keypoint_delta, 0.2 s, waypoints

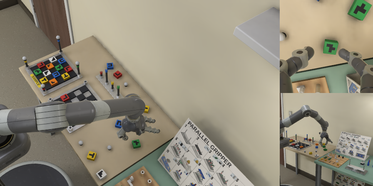R 36 1387 797, 2 100 5, 93 -4 38, 49, tips 0 -37 176, 30 124 157, 0 35 178, -30 123 159. Base. Camera 1476, 4 79 61, 100 -5 0

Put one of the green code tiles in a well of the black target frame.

R516520495501501498514499487t500500500i500500500m500500500r500503498 B500500500
